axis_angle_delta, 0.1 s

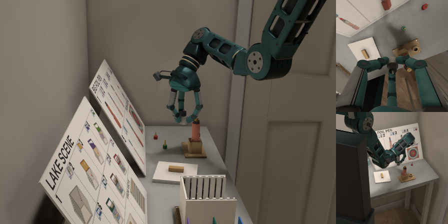R 479 -83 138, 0 0 -100, -28 -96 0, 20, tips 0 -17 152, 17 10 153, -17 10 152. Base. Camera -128 834 511, 56 -77 -31, -80 -59 3

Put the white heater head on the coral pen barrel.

position: -1.0 -3.6 2.1; rotation: 0.00 0.00 1.00 3.5; gripper: 0.5; thumb: 0.0 1.1 -0.5; index: -1.5 -0.9 -0.8; middle: 1.3 -0.7 -0.7
base: 0.0 0.0 0.0
